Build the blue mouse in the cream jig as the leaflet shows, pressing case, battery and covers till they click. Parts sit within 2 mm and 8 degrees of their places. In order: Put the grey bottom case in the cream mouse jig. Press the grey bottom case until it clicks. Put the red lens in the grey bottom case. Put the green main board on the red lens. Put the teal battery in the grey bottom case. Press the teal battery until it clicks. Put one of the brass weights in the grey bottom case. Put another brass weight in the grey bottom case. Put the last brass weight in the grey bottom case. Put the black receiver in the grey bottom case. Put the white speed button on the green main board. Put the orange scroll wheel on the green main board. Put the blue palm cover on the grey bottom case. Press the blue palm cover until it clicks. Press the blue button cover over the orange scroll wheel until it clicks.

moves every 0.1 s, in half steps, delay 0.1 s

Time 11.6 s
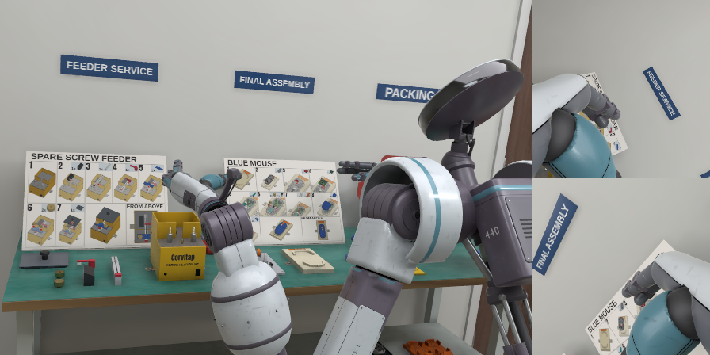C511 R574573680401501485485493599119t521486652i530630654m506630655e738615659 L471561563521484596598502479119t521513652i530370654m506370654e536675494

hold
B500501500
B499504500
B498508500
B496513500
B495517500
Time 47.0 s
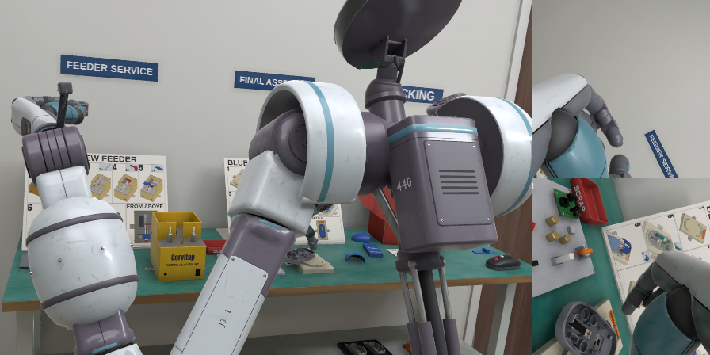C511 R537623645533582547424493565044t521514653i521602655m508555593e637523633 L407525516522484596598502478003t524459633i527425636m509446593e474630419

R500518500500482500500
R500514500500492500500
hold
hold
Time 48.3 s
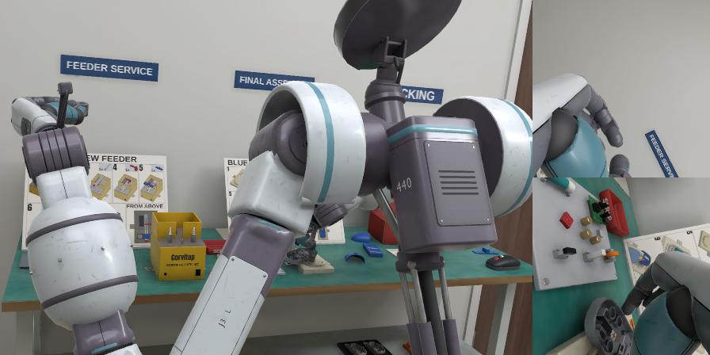C511 R536632644525582551417491556044t520514653i521602655m508555593e642533632 L407525516522484596598502479003t524459633i527425636m509446593e474630419

R501504502
R501504502
Rt502502500i500498500
Rt502506500i500495500
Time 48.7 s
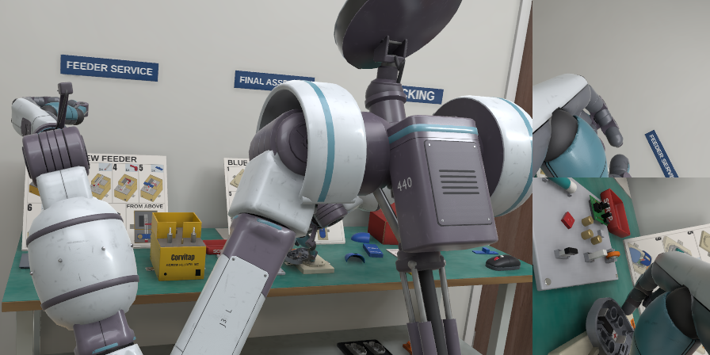C511 R536632644525583551417491556044t520514653i521602655m508555593e642533632 L407525516521484596598502479003t524459633i527425636m509446593e474630419

hold
Ri500495500
Rt501505500i500495500
Ri500495500
Ri500500499
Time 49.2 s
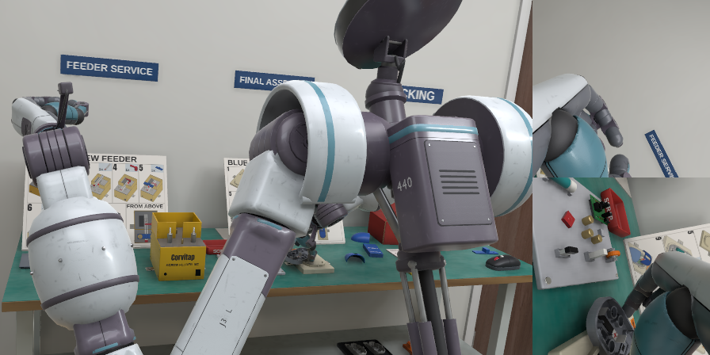C511 R536632645525582551417491556036t520518653i521596655m508555593e642533632 L407525516522484596598502479003t524459633i527425636m509446593e474630419

Rt502502500i500496499
Rt502509500i501490499m500500497
Rt503515498i502484498m500499496
R501500502t503516498i502483498
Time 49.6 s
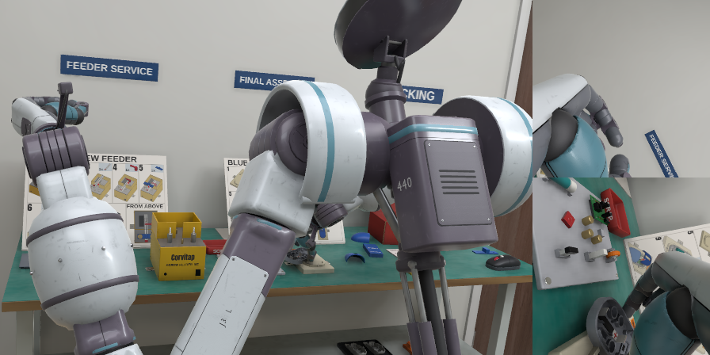C511 R536632645525582551417491556035t519519653i521595654m509555592e642533632 L407525516522484596598502479003t524459633i527425636m509446593e474630419

R503484501500496500500t503517498i502482498m500500496
R504468500500490500500m500500496
R509472500501478497500i502483497m500500496
R514490498500468496500m500500496e561492480
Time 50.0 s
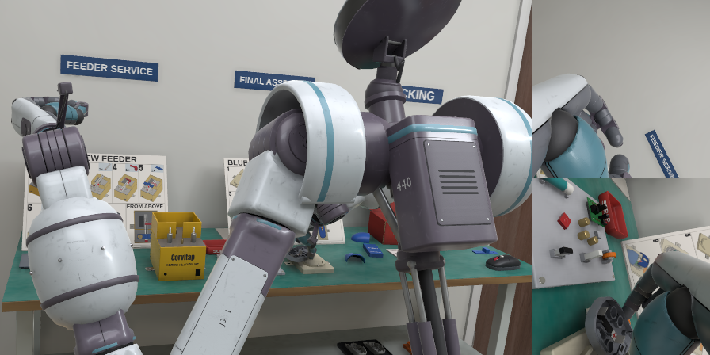C511 R537628645523582552415491552033t521520653i521593655m509554586e647530630 L407525516522484596598502478003t524459633i527425636m509446593e474630419

R518500500499462494500e570504474
R518502500497460495500t500518497m500500496e571500471
R516500501498460496500e572504469
R515502500498460496500m500501497e565502470
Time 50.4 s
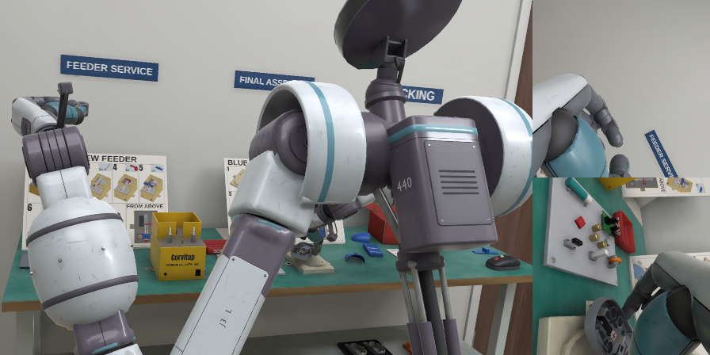C511 R539628645512581557404495527033t521520653i522593655m509554582e661530625 L407525516522484596598502478003t524459633i527425636m509446593e474630419

R517502499497460495500e557498471
R516500501497460495500e551496472
R516502501497460495500m500501499e545492474
R515500504498460496500e534488478
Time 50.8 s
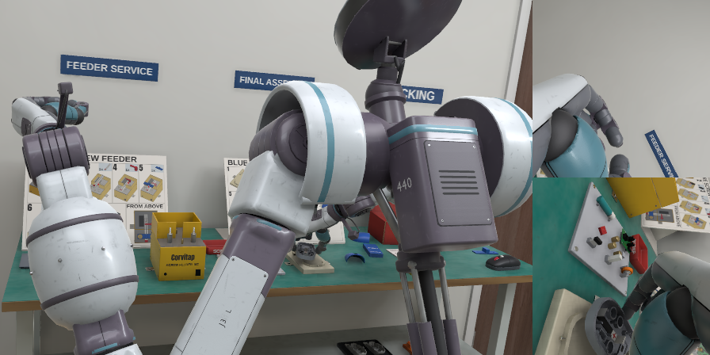C511 R542628645499582558400499500034t520520653i522593655m509555580e671529620 L407525516522484596598502478003t524459633i527425636m509446593e474630419

R515502504497462495500e524478485
R514502502497464495500e511472490
R512500501498470496500e505462496
R507500501499478498500e496466500 Le499498498
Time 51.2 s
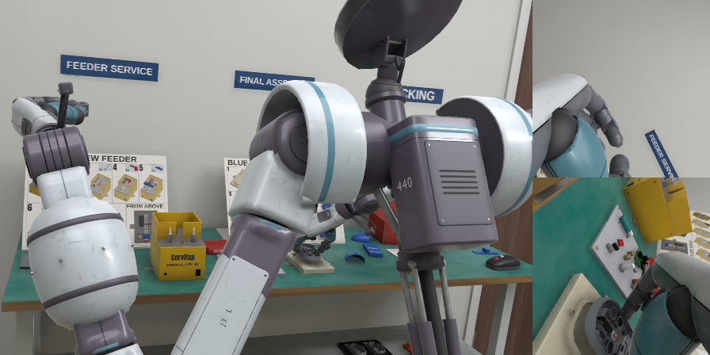C511 R544628645487582556404503474034t520520653i522593655m509556579e675524617 L407525516521484596598502479003t524459633i527425636m509446593e473631419

hold
R500498504499496498500
hold
hold
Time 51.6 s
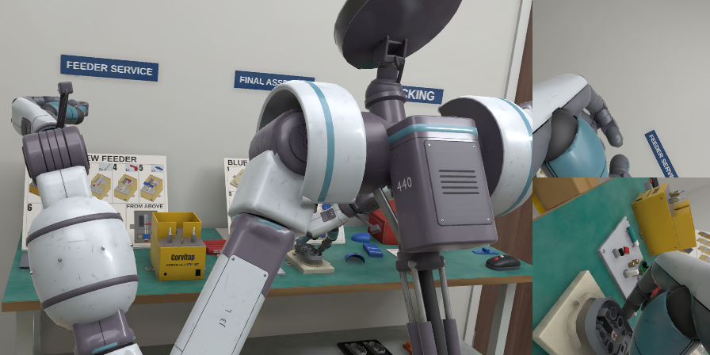C511 R545629645484582554406504466034t520520653i522593655m509556579e674521618 L407525516521484596598502479003t524459633i527425636m509446593e474630419

hold
R499504498
R500510500501500497500
R498512501503500496500
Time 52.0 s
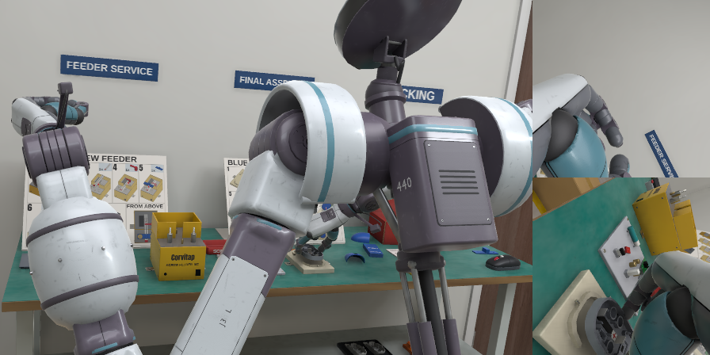C511 R545629645484582554406504466034t520520653i522593655m509556579e673521618 L407525516522484596598502479003t524459633i527425636m509446593e474630419

R498512501503500496500
R498510501e504518500
R500506500e505522497
R500506500e505520497
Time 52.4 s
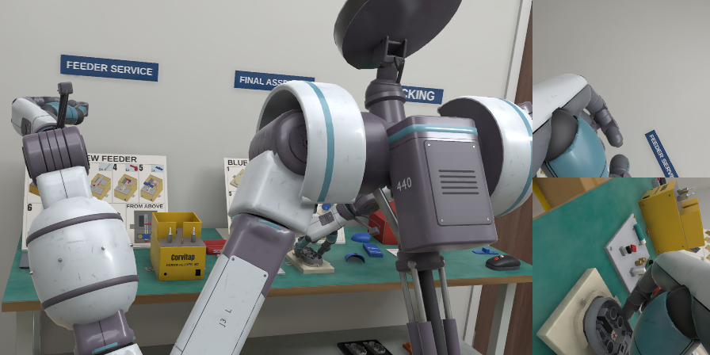C511 R545631645486582556406506466034t520520653i522593655m509556579e673523619 L407525516521484596598502479003t524459633i527425636m509446593e474630419

R500506500e504516498
R500508500e502514499
R500506500
R500500500 L500500500
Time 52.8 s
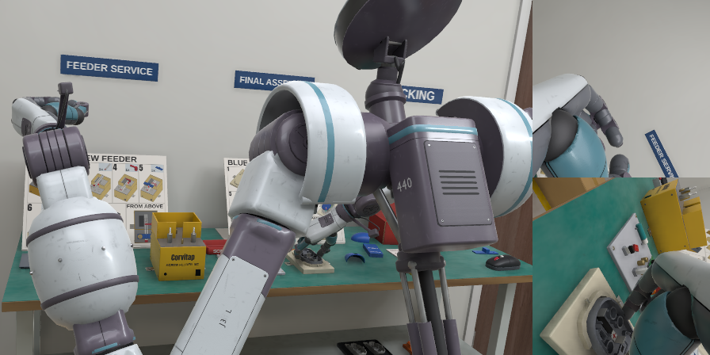C511 R545632645485582555406506466034t520520653i522593654m509556579e674527618 L407525516522484596598502479003t524459633i527425636m509446593e474630419

hold
hold
hold
hold
hold
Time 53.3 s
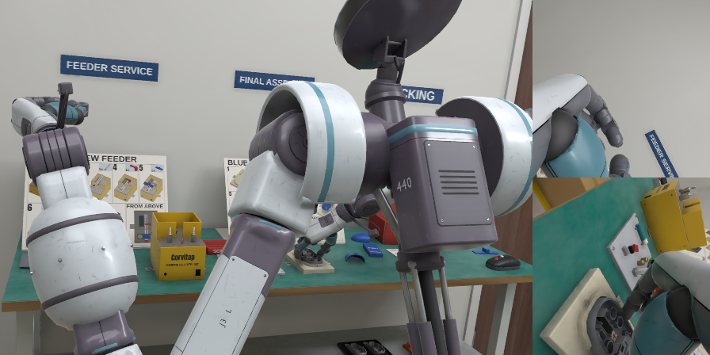C511 R545632645485582555406506467034t520520653i522593654m509556579e674527618 L407525516522484596598502479003t524459633i527425636m509446593e474630419

Rt500513499i501489499
Rt500504500i500497500
Rt500499500i500501500
hold
Rt500499500
Ri500501500
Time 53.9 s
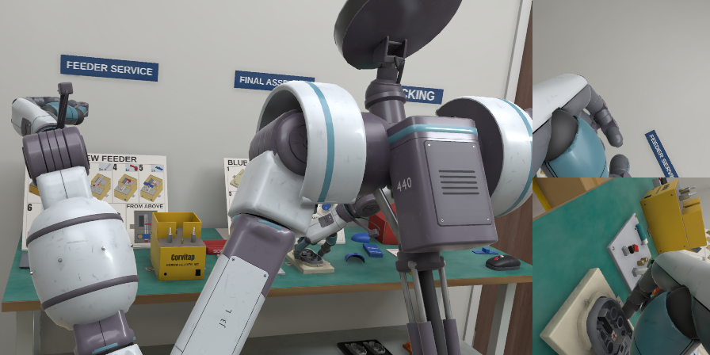C511 R545632645485582555406506467037t520518653i521595655m509556579e674527618 L407525516522484596598502479003t524459633i527425636m509446593e474630419

Rt500497500i500503500
Rt501496500i500506500m500499505
Rt501498500i500507500m500498509
Rt501500500i500506500m500498509
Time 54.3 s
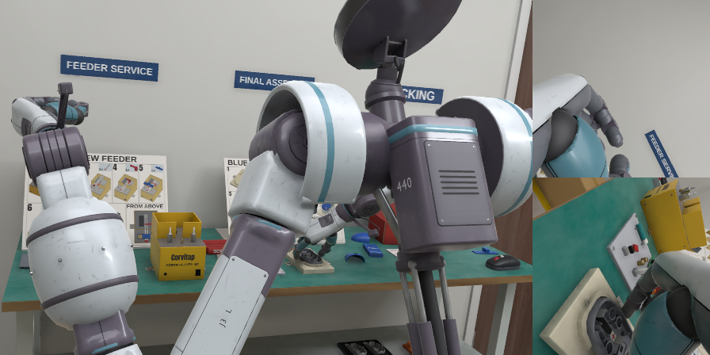C511 R545632645486582555406506467042t520515653i521598655m509555582e674527618 L407525516522484596598502479003t524459633i527425636m509446593e474630419

Rm500500507
R500498500m500500505
R501494502
R502488508498500505500i500499500m500500502
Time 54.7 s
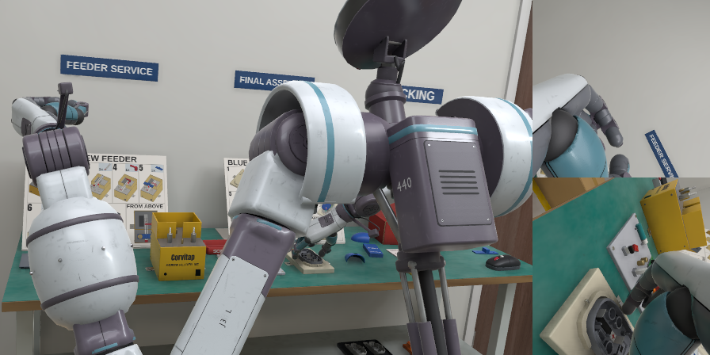C511 R545632645486582555406506467043t521515653i521603655m509554591e674526618 L407525516522484596598502479003t524459633i527425636m509446593e474630419

R503482512496500511500i500498500
hold
R501494502i500498500m500500501
hold
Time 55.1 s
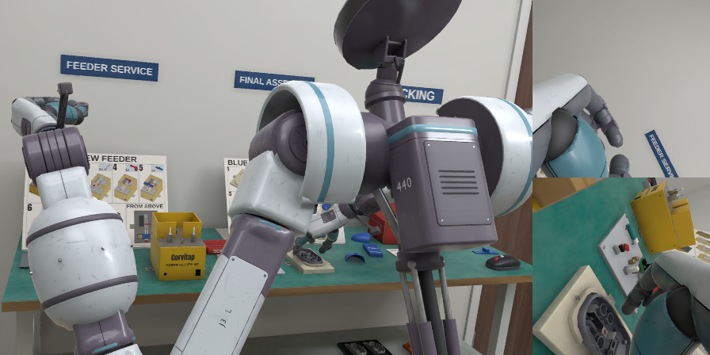C511 R545629647482582554406501467042t521515653i521601655m509554592e676525617 L407525516522484596598502478003t524459633i527425636m509446593e474630419

R498500501
hold
hold
Rt500504500i500496500
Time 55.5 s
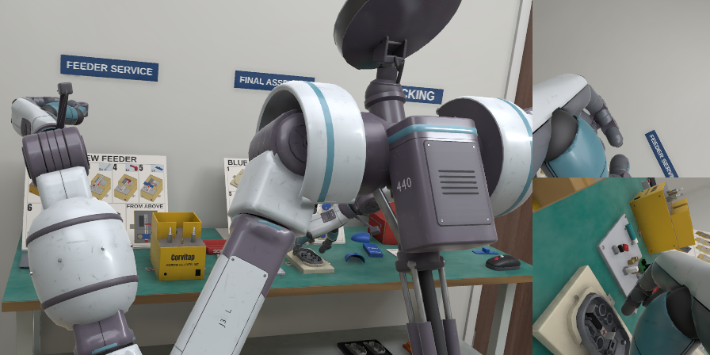C511 R545629647482582554406501466042t521515653i521600655m509554593e676525617 L407525516522484596598502478003t524459633i527425636m509446593e474630419

Rt500507500i500493500
Rt500510500i501490500
Rt500511500i501490500
Rt501504499i501495499m500500499
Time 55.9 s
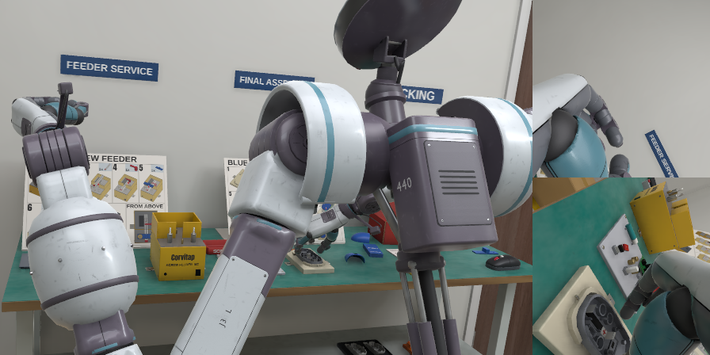C511 R545629647482582554406501466027t521525653i522591655m509554593e676525617 L407525516522484596598502479003t524459633i527425636m509446593e474630419

Rt501517496i502482496m500500497
Rt500499500i500498500m500501500
Rt500500501m500500501
Rt500507499i500495499m500501500
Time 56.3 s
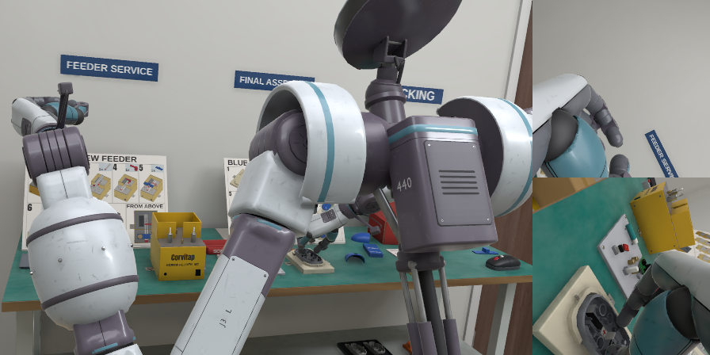C511 R545629647482582554406501466019t522530653i523584654m509554592e676525617 L407525516522484596598502479003t524459633i527425636m509446593e474630419

Rt500499501i500503501m500500501
R500504500
R500508500
R500512500498500501500
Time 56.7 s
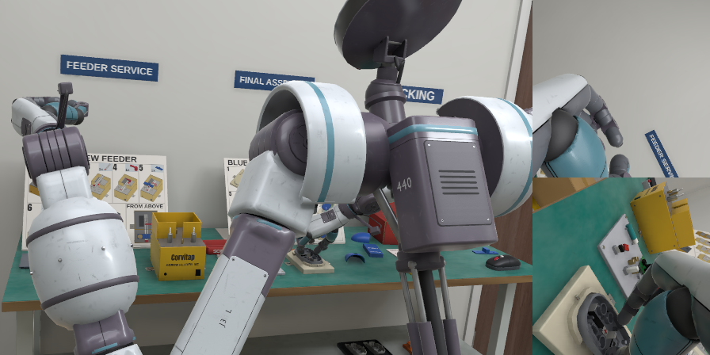C511 R545630647482582554406501466018t521530653i523584654m509554593e676526617 L407525516522484596598502478003t524459633i527425636m509446593e474630419

R500514500
R500518500t500499500i499505501
R500522500
R500524500i499507501
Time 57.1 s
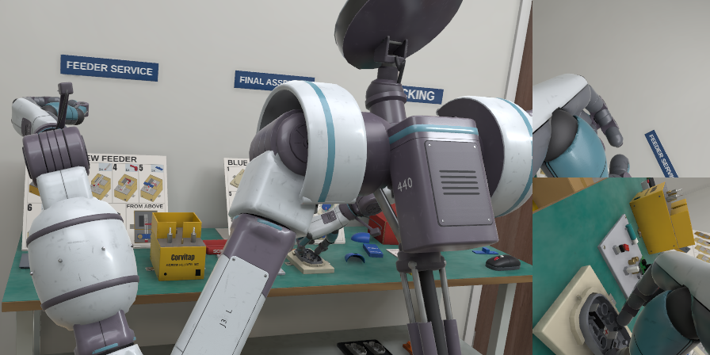C511 R545630647481582554406500466018t521530653i523582654m509554593e676527616 L407525516522484596598502478003t524459633i527425636m509446593e474630419

R500528500i499508501
R500532500i499509502
R501536502t502499500i499511502
R501538502i498512502
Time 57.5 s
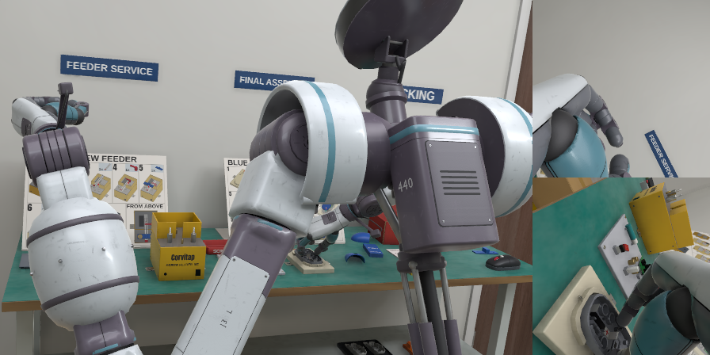C511 R545631647480581554406499467018t520529653i523581654m509554593e677528616 L407525515522484596598502478003t524459633i527425636m509446593e474630419

Rt503499500i498513502
R500530500i498514502
R500516500i498515502
R498506501t504499500i498516502
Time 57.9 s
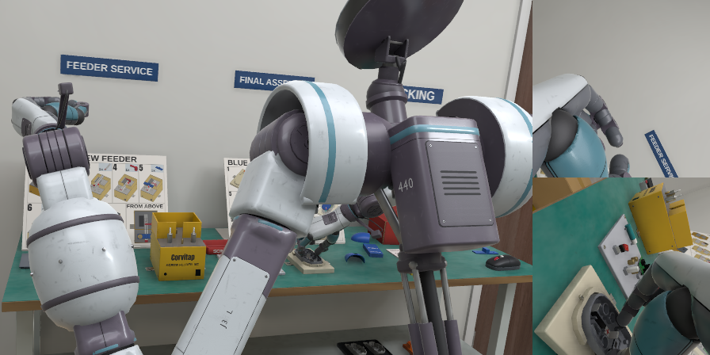C511 R545631647480582554406498467019t520530653i523583654m509554593e678529616 L407525515522484596598502479003t524459633i527425636m509446593e474630419

R496496500
R496492500t503498501i498515502
Ri498515502
Ri498513501
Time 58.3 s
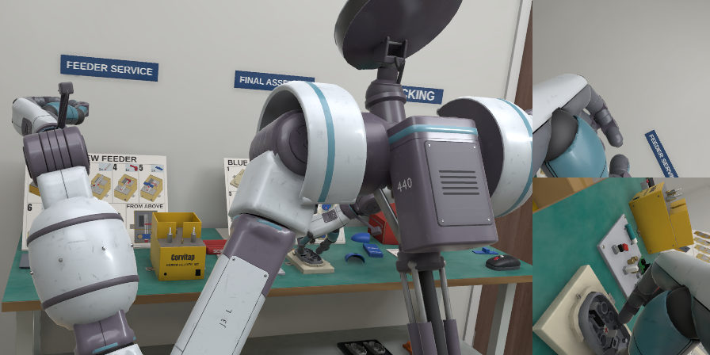C511 R545629647481582553406500466027t523528653i521597656m509554593e676526616 L407525516521484596598502479003t524459633i527425636m509446593e474630419

Rt499501500i501494499
Rt498501500i501489499
Ri501489499
hold
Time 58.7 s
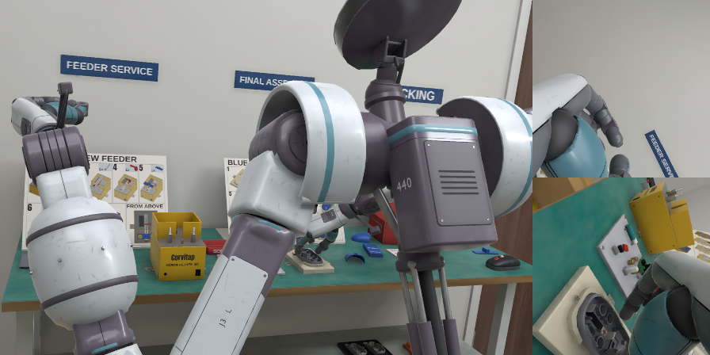C511 R545629647481582553406500466023t522528654i522589655m509554593e676525617 L407525516522484596598502479003t524459633i527425636m509446593e474630419

R500502500
R500508500
R500512500
R500514500
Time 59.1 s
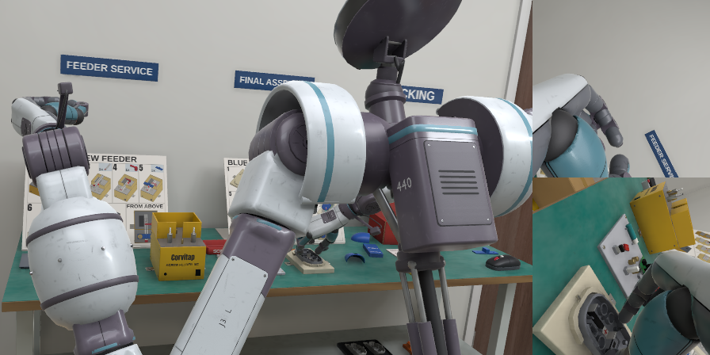C511 R545630647481582553406500466022t521528654i522587655m509554593e676526617 L407525516522484596598502479003t524459633i527425636m509446593e474630419

R500514500
R500518500t501501500
R501522502
R503526501
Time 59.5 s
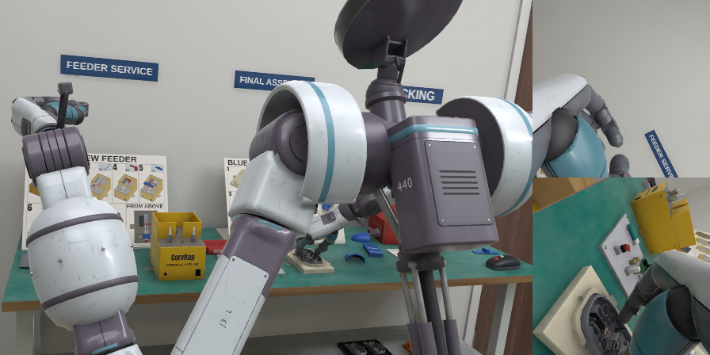C511 R544631647481582554406500466022t520528654i522586655m509554593e676527617 L407525515522484596598502478003t524459633i527425636m509446593e474630419

R503528501t503502499
R503532501i500501500
R504538503
R504542503t504503500
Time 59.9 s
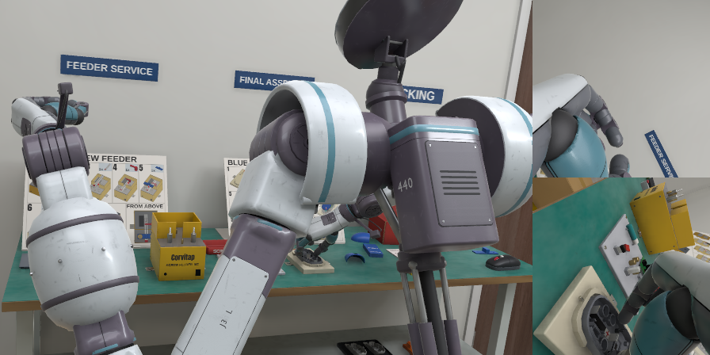C511 R544631647479581554406499466022t519528653i522586654m509554593e677530616 L407525515522484596598502478003t524459633i527425636m509446593e474630419

Rt503504500i500499500m500500499
Rt503509499i501493499m500500497
R504532503t504515497i502487498m500499496
R505518502t504516497i502485498m500500496
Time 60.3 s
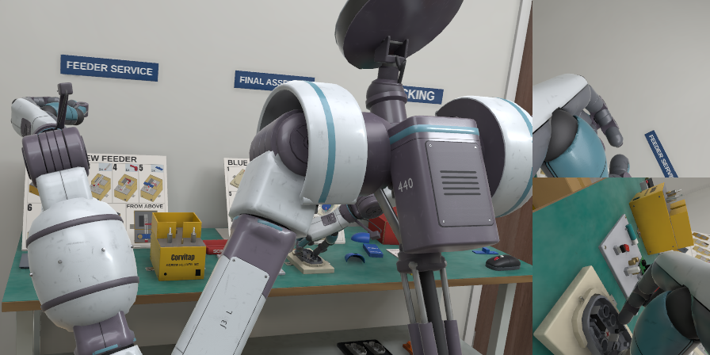C511 R544631647479581554406498467019t518530653i523584653m509554591e677530616 L407525515521484596598502479003t524459633i527425636m509446593e474630419

R505504502i502486498m500500496
R503492501t504513498i502488498m500500496
R503490501t503508498i501491498m500500496
R500490500t502505499i501494498m500500496
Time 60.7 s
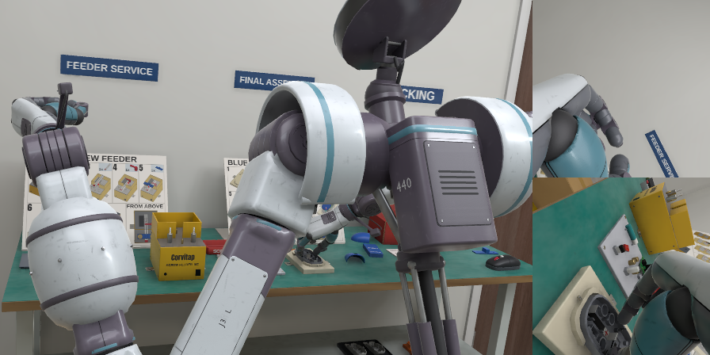C511 R545630647481582553406500466017t520532653i523585655m509554585e676527616 L407525516521484596598502479003t524459633i527425636m509446593e474630419

Rt501502500i500496499m500500496
Rt501500500i500497499
Rt500494501i499506501m500500505
Rm500500508
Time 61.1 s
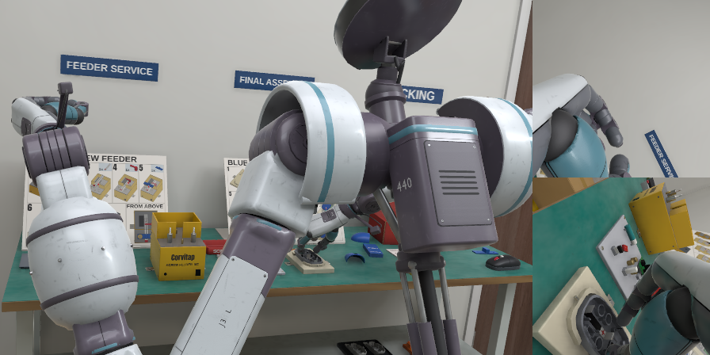C511 R545629647481582553406500466015t522533652i523583654m509554583e676526616 L407525516522484596598502478003t524459633i527425636m509446593e474630419

R500502500m500500508
Rm500500503
Rt500497500i500502500m500500503
Rt500494500i499505500m500500503
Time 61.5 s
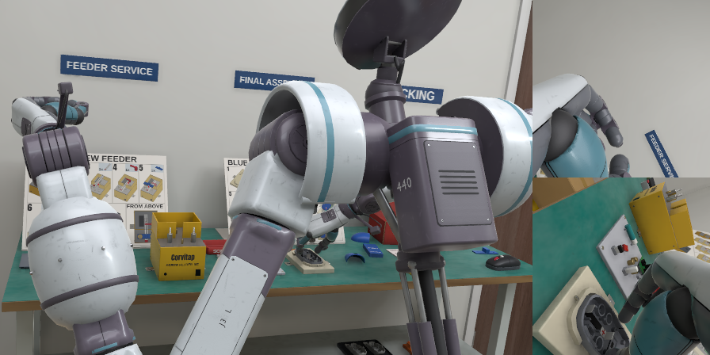C511 R545629647481582553406501466021t521529653i522588654m509554590e676526616 L407525516522484596598502478003t524459633i527425636m509446593e474630419

R500500500t500491500i499508500
Rt500489500i499510500
Rt500491500i500508500
Ri500505500
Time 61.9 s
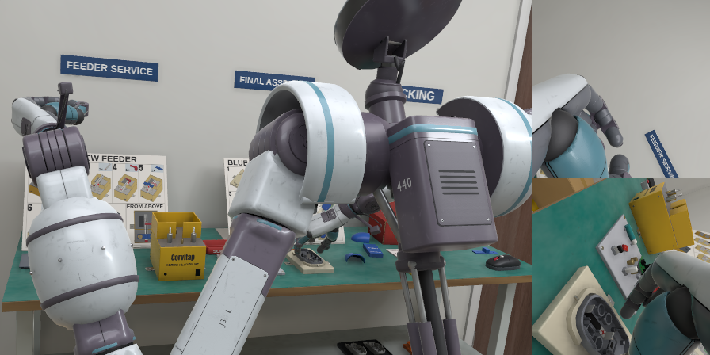C511 R545629647481582553406500466037t521518653i521598655m509554593e676526616 L407525516522484596598502479003t524459633i527425636m509446593e474630419

hold
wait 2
R500500500
R500492500e502490499
R500470500
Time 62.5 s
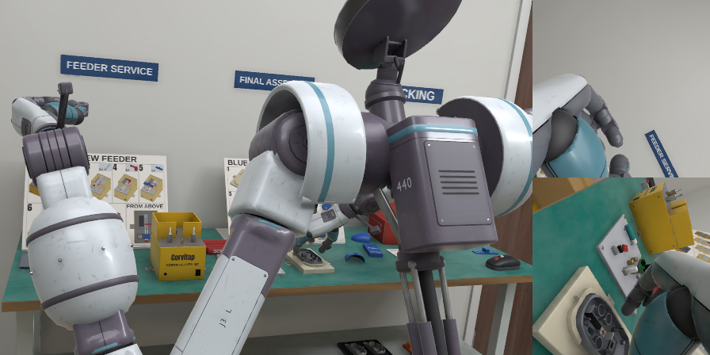C511 R545629647481582553406500466040t521516653i521600655m509554593e676525616 L407525516522484596598502479003t524459633i527425636m509446593e474630419

R501444502500502500500e516472488
R506424513498510501500e527486478
R515422524496520502500e540498472
R524444537496528502500e533516476
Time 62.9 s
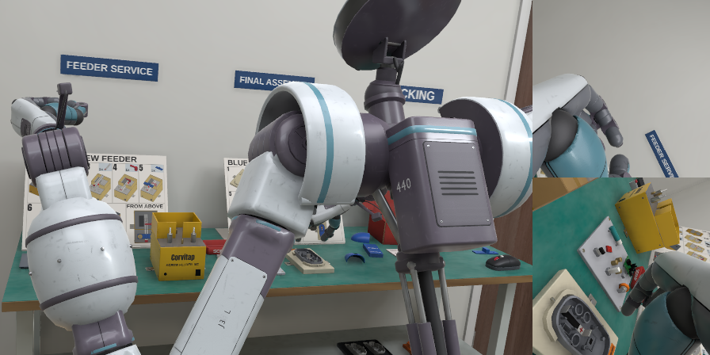C511 R546615649484583554404499473040t521516653i521600655m509554593e681521613 L407524516522484596598502478003t524459633i527425636m509446593e474630419

R532482545494534501500e527532483
R532494554492538502500
R533502551492540502500
R531496552494540501500
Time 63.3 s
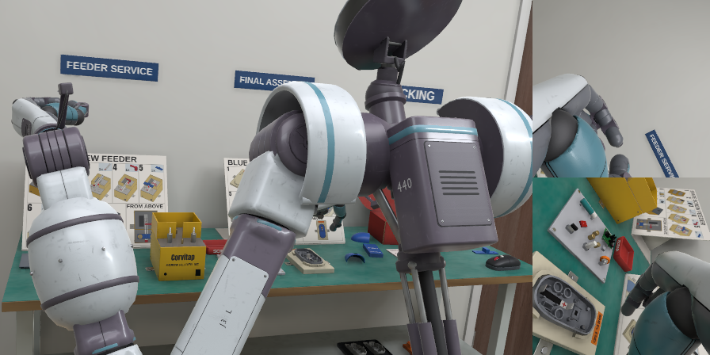C511 R553612659497586551400498498040t521516653i521600655m509554593e685527610 L407525516522484596598502479003t524459633i527425636m509446593e473630419

R532500549494538501500
R533500551494538501500
R532500549494538501500
R533498551494538501500e494500505
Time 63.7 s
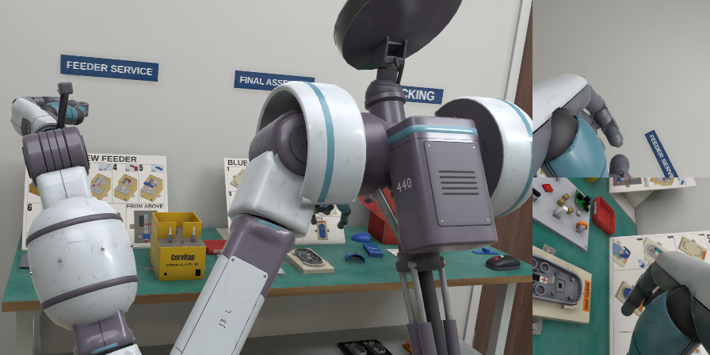C511 R560612669510589545403498525040t521516653i521600655m509554593e685529610 L407525516522484596598502478003t524459633i527425636m509446593e473630419

R533498551495538503500e494496505
R533500551495538503500e492502506
R533500551494538501500e487502510
R532498554494538501500
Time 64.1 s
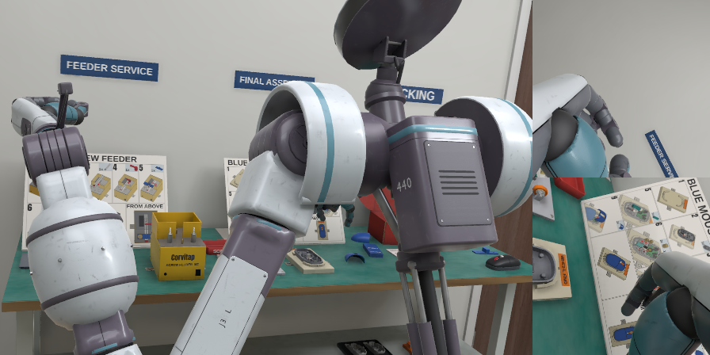C511 R566612678519591538412498548040t521516653i521600655m509554593e684529611 L407525516521484596598502479003t524459633i527425636m509446593e474630419

R531500552495538503500
R532494554497540504500
R535500552497538504500
R535500552498538505500
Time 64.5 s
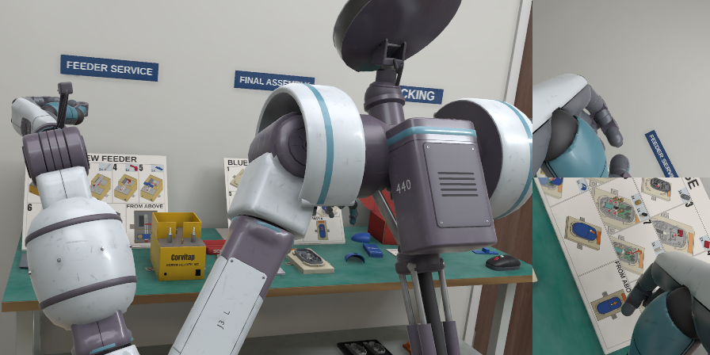C511 R574612690526593526431499572040t521516653i521600655m509554593e681530614 L407525516521484596598502479003t524459633i527425636m509446593e473631418

R535500552499538507500e486500509
R533498553499538507500
R534496555499538507500
R535504552496538506500
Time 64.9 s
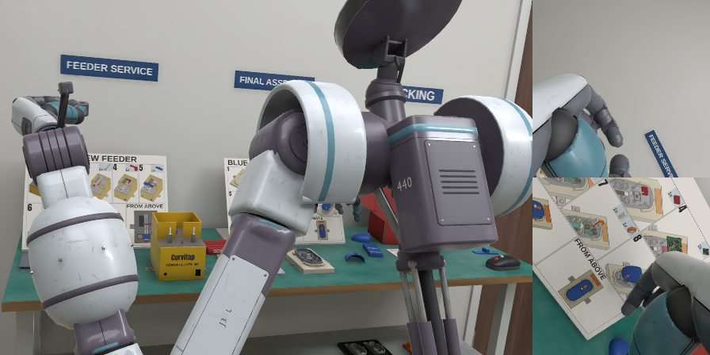C511 R581612701527595517453497588040t521516653i521600655m509554593e678530615 L407525516521484596598502479003t524459633i527425636m509446593e474630419

R536498554498538505500
R535498552499538507500
R536498554499538507500e476500515
R536498554499538507500e473494517
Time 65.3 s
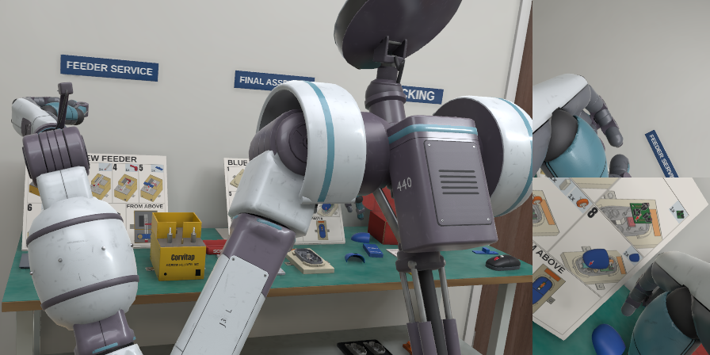C511 R589612711525596508479498598040t521516653i521600655m509554593e674531618 L407525516521484596598502479003t524459633i527425636m509446593e474630419

R535498552498538505500
R534498550498536505500
R533500547498534505500
R525498539500526504500
